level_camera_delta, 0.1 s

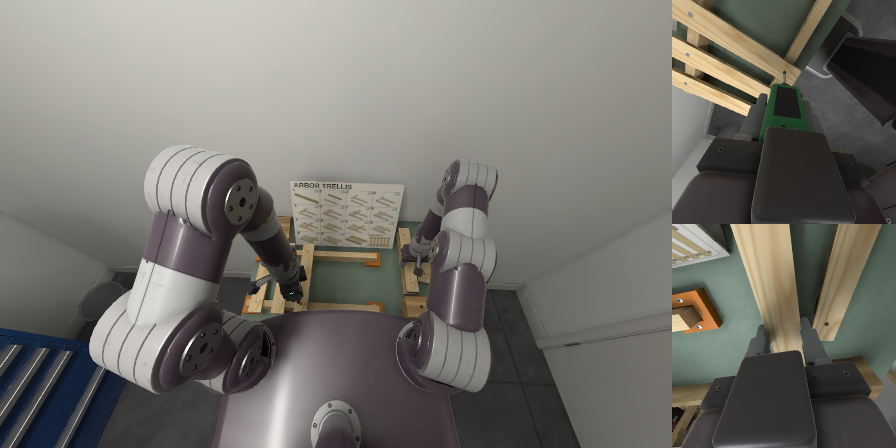R 288 851 385, 0 100 0, 100 0 -4, 44. L -126 687 231, 0 100 0, 30 0 -96, 46. Base. Camera 905, 0 83 56, 100 0 0

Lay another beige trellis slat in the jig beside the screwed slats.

R500500501500500500490 L501510500500502500490 B500500500
